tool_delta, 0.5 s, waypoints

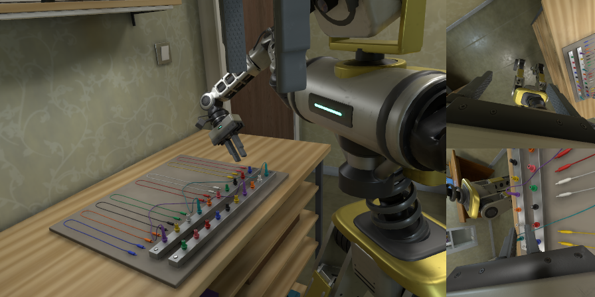R 13 406 987, 37 70 -61, -70 64 31, 17. L 27 44 308, 0 100 0, -29 0 96, 110. Base. Camera 1312, -3 36 93, 100 10 0

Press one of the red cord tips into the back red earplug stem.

R574542493493480610500 L500500500
